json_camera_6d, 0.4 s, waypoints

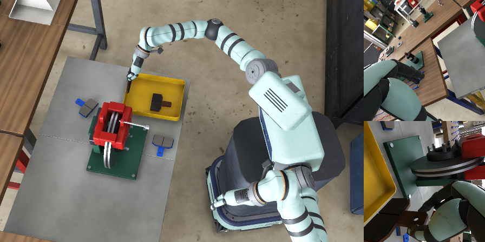R -225 -195 1708, -56 30 77, -13 89 -44, 11, tips 14 23 104, 14 55 105, 6 37 53. L 140 237 1164, -7 43 90, 99 -11 13, 81, tips 13 10 103, 18 -89 104, 3 -90 105. Base. Camera 1628, 7 -43 -90
{"right": {"position": [-0.225, -0.195, 1.708], "rotation": [0.818, 0.353, 0.455, -0.135, 0.885, -0.445], "gripper": 0.011, "thumb": [0.014, 0.023, 0.104], "index": [0.014, 0.055, 0.105], "middle": [0.006, 0.037, 0.053]}, "left": {"position": [0.140, 0.237, 1.164], "rotation": [-0.153, -0.896, 0.417, 0.986, -0.108, 0.130], "gripper": 0.081, "thumb": [0.013, 0.010, 0.103], "index": [0.018, -0.089, 0.104], "middle": [0.003, -0.090, 0.105]}, "base": [0.000, 0.000, 0.000]}

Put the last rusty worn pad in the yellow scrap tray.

{"right": {"position": [-0.228, -0.181, 1.725], "rotation": [0.817, 0.354, 0.455, -0.136, 0.886, -0.444], "gripper": 0.000, "thumb": [0.016, 0.044, 0.097], "index": [0.016, 0.036, 0.098], "middle": [0.006, 0.037, 0.054]}, "left": {"position": [0.140, 0.237, 1.163], "rotation": [-0.153, -0.896, 0.416, 0.986, -0.108, 0.130], "gripper": 0.081, "thumb": [0.013, 0.010, 0.103], "index": [0.018, -0.089, 0.104], "middle": [0.003, -0.090, 0.105]}, "base": [0.000, 0.000, 0.000]}
